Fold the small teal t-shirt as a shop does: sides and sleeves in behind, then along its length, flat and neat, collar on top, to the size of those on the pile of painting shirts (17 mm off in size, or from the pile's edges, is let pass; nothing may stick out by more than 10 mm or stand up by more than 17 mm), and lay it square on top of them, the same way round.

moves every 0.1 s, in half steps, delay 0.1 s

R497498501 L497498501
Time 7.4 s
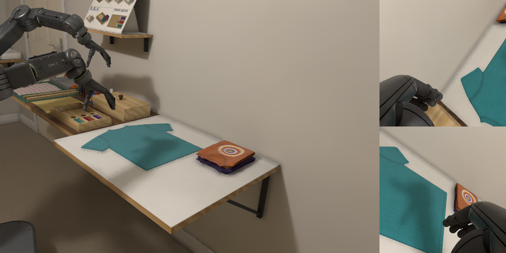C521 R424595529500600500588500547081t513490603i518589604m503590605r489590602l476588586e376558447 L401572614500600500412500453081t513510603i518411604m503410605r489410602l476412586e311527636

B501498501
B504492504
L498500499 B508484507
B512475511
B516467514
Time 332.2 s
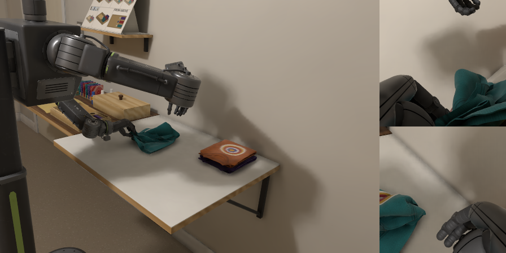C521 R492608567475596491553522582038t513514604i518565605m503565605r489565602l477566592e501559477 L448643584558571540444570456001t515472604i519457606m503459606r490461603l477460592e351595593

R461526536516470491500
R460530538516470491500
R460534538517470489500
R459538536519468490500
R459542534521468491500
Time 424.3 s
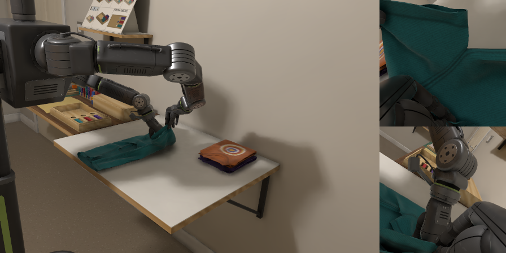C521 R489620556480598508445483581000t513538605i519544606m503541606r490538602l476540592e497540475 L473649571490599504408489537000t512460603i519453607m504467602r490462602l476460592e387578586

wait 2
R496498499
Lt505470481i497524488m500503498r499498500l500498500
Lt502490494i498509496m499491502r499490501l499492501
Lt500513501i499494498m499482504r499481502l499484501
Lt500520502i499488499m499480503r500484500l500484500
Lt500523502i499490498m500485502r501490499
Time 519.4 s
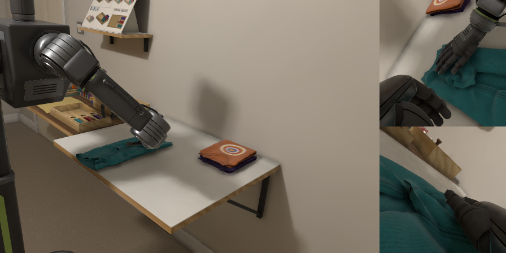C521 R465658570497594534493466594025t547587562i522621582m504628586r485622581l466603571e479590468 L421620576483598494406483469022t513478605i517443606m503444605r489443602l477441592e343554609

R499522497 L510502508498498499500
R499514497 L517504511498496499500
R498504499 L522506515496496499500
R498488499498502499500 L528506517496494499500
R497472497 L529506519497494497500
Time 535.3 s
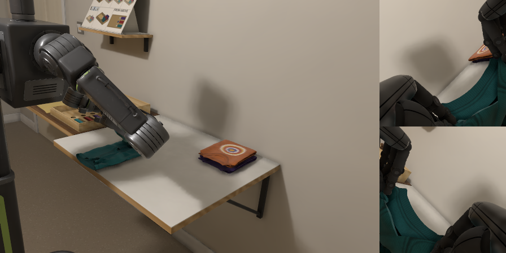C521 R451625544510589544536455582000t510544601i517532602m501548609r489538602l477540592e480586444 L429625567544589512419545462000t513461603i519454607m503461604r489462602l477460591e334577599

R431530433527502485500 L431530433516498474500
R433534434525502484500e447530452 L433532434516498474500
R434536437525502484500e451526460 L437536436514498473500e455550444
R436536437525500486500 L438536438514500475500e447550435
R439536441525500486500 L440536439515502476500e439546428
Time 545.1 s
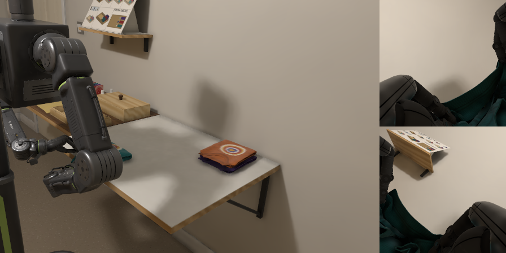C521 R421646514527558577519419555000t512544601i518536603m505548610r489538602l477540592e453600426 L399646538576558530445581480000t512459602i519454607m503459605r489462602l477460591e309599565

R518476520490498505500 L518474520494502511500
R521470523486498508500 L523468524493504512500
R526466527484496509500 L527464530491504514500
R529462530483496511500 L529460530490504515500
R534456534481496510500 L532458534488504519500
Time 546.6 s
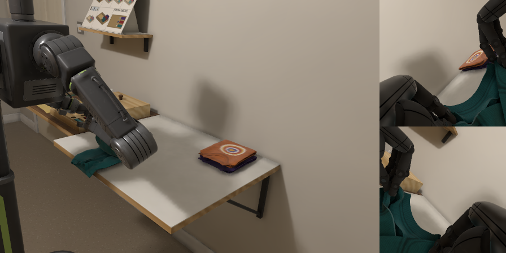C521 R440622534506590544529456585000t512544601i518536603m505549610r489538602l477540592e474588432 L418622558544590507416544468000t512458602i519454607m503459605r489462602l477460591e314586586

R547444552464500516500t504522487i497487493m499480490 L550446549482500536500
R546448554464500516500t506525483i497486491m500478488 L552448549483498534500
R548450554466502517500t508528480i498485490m505479488 L554450550481498533500
R550454555468504516500t509529479i497485490m505479488 L553454552482496532500
R552460556471506515500 L555458553482496530500
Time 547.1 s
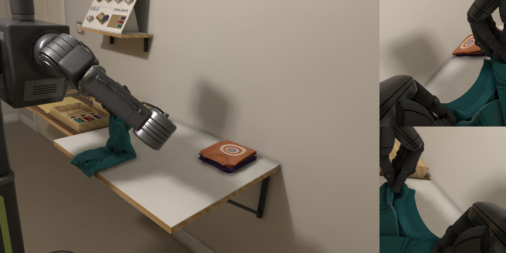C521 R449613544495598522533481593000t510545601i517532601m501548609r489538602l477540592e485582448 L428613567522597496409519464000t512458602i519453607m503459605r489462602l477460591e329579598

R552468556474506514500 L555466553486494527500
R552476556476506512500e520468572 L555474553487494523500
R550482555479508511500t507523485i498489493m504480489e520462567 L553484552488492521500
R549490553481508510500t507522486i498490494e520458561 L549492551489492517500
R546498549484508509500t506519488i498491495m504481490e514464554 L546498547490492515500
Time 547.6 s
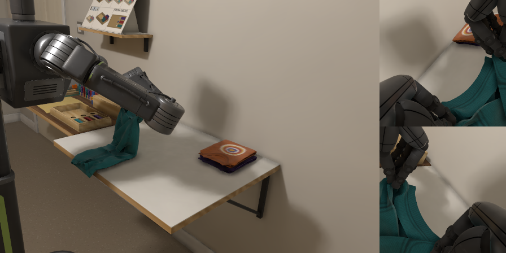C521 R459608555487599505537500593000t510545601i517533602m501548609r489538602l477540592e490575462 L438608578505599487409499459000t513458602i519453607m503459605r489462602l477460591e343573603

R543504546486508508500t507522486i498489494m504481490e511468549 L544504547493492512500
R542506542489508507500t508526482i498486491m505480489e509468544 L540506541494492511500
R537508538490506505500t508528479i497484490m504478488e506474541 L537508538495492509500
R535508532492506505500 L532508534495494509500
R526508527494506504500t508528479 L526508527
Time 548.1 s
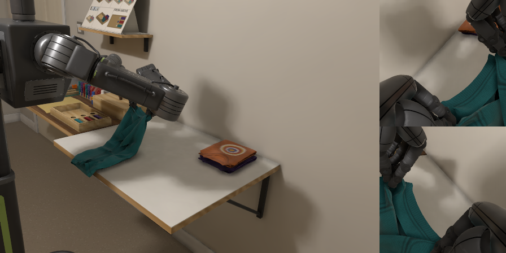C521 R467609564482598496541511590000t510545601i517533602m501548609r489538602l477540592e492569472 L446609586498598481411489455000t513458602i519453607m503459605r489462602l477460591e352571603

R512502513 L512502513499498504500e518488503
R499496497500500500500t507523485i498488492m503480489 L496496499e503480508
R485488484t505516491i499492495m503482491 L485488484503500499500e493474512
R476484474503496497500t504510496i499496498m502484493 L475484476503502497500e485478511
R469482469503496497500t504510495e508486484 L471482470503504497500
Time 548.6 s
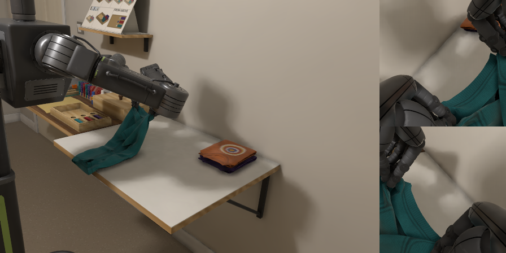C521 R469609565480598495542513590000t510545601i517533602m501548609r489538602l477540592e492568474 L447609588496598481412487454000t513458602i519453607m503459605r489462602l477460591e355569604

R466482466503496497500e512476481 L466482466501506496500
R465484463505496498500e510478478 L465484463501506496500
R463486462505494498500e508484478 L464486461502506494500
R463490462505494498500 L463490462504506495500
R466490466505494498500m504486493 L467490464505506493500
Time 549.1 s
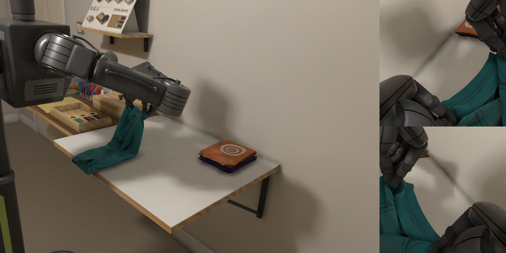C521 R463606559483598498540509591000t510544601i519534603m500546609r489538602l477540592e494565470 L441606581498598483410491457000t513458602i519453607m503459605r489462602l477460591e350567605

R471492470505496498500 L469494469
R476494474505496498500 L476494474502504494500
R484496481 L483496483
L491498490
hold
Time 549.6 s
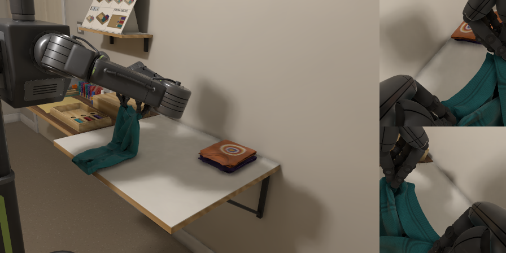C521 R458605554484599501538505593000t510544601i519534603m500546609r489538602l477540592e494565466 L437605576501599485409495459000t513458602i519453607m503459605r489462602l477460591e346567605

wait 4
L497498497
hold
hold
hold
R498500499 L498498499
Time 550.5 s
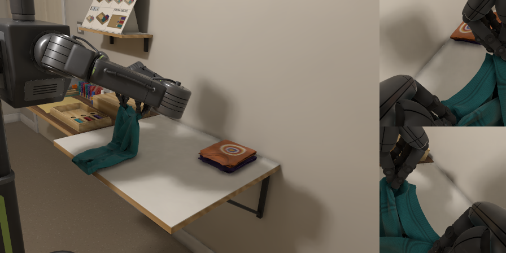C521 R458605553484599501537505593000t510544601i519534603m500546609r489538602l477540592e494565466 L436605576501599485409495459000t512458602i520453607m503459605r489462602l477460591e345567605

R500500500 L500498500 B499500500
R503500503 L505498504 B497500500
R508498507 L508498507 B494500500
R510498512 L511498511 B492500500
R515498516 L513498516 B490501499
R518498520 L518498520 B488501499
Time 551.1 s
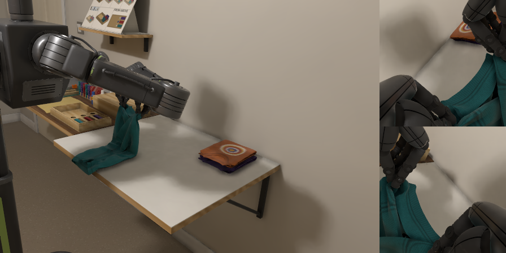C521 R457605553484599500537505593000t510544601i519534603m500546609r489538602l477540592e493565465 L436605576501599484409495459000t512458602i520453607m503459605r489462602l477460591e345567604

R523498524 L522500526 B486501500
R525498524 L525498524 B485500500
R527498525 L526498527 B484500499
R530498528 L528498528 B484501499
R530498528 L530498528 B484501500
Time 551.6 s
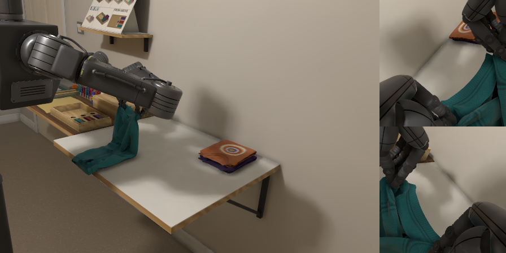C521 R457605552484599500537506593000t510544601i519534603m500546609r489538602l477540592e487564462 L435605575501599484409495460000t512458602i520453607m503459605r489462602l477460591e342567599

R527498530 L527498530 B485501500
R525498529 L526498527 B485500500
R525498524 L525498524 B486500499
R524500522 L522500521 B488500499
R521500519 L519498518 B490501499
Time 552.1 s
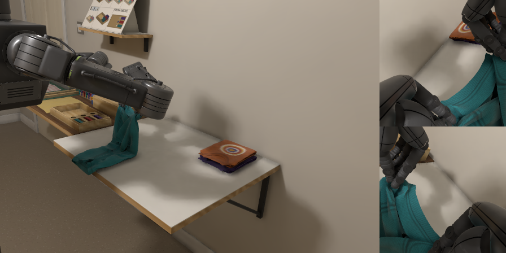C521 R457605553484599500538506593000t510544601i519534603m500546609r489538602l477540592e481564459 L435605575501599484409495460000t512458602i520453607m503459605r489462602l477460591e341566593

R517500517 L517500517 B492501500
R512500513 L511500515 B494500500
R505498508 L507498509
B499500500
hold
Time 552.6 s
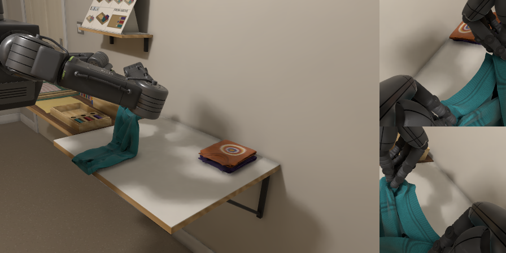C521 R457605553484599500538506592000t510544601i519534603m500546609r489538602l477540592e478564459 L436605576501599484409495460000t512458602i520453607m503459605r489462602l477460591e340566590

hold
R496498499501498498500
R499498497
hold
R499498497500500500500
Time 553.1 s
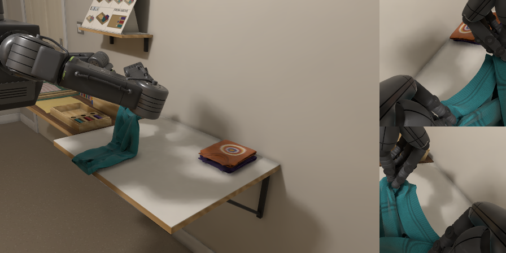C521 R458605553485599501537505593000t510544601i519534603m500546609r489538602l477540592e478564459 L436605576501599484409495460000t512458602i520453607m503459605r489462602l477460591e340566591

hold
hold
R495492496 L495492496501500498500
R493484491503500499500 L492484493
R490476488505500498500 L489478489503498497500
R486472486506500496500 L485474488504498495500
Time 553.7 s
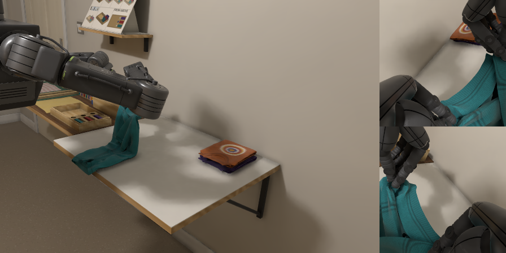C521 R457604553485599501537505593000t510544601i519534603m500546609r489538602l477540592e478563458 L436604576502599485409495460000t512458602i520453607m503459605r489462602l477460591e340566591

R483472483506500496500 L482472485505500493500
R482474480506500496500 L481472482505500493500
R477478476508498497500 L477476476504502491500
R473482470510498495500 L473482470505502491500
R468488466511498493500 L468490466506502489500
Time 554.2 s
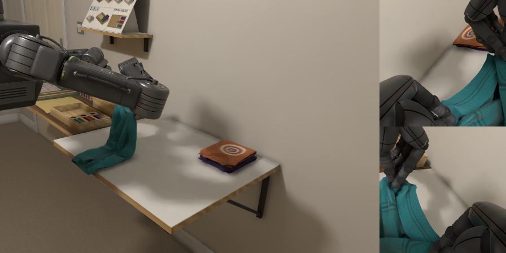C521 R454600550487599505537500593000t510544601i519534603m500546609r489538602l477540592e479562455 L433599573506599488409500459000t512458602i520453607m503459605r489462602l477460591e337565591

R463496462513498494500 L463496462507502488500
R462506460513496494500 L461506462507504488500
R462514460513496494500t504511495 L462512460508504486500
R464522461515496493500 L463522462508504486500
R467528464516498491500 L465528463508502484500
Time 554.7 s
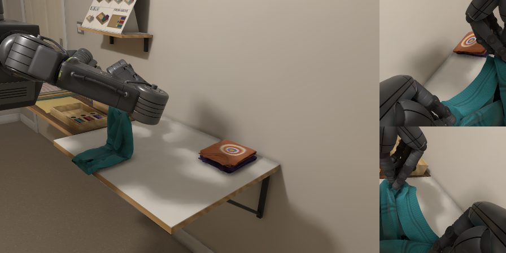C521 R448599544491599513535491593000t510544601i519534603m500546609r489538602l477540592e479565449 L427599567514599492408510461000t512458602i520453607m503459605r489462602l477460591e330567591

R468536465516498491500 L466536466508502484500
R468540466518498492500 L468540466508502484500
R468544466518498492500e483532459 L467544468509502482500
R470548467518500492500 L468548466509502482500
R470548467519500490500 L467548468510502480500e454532474
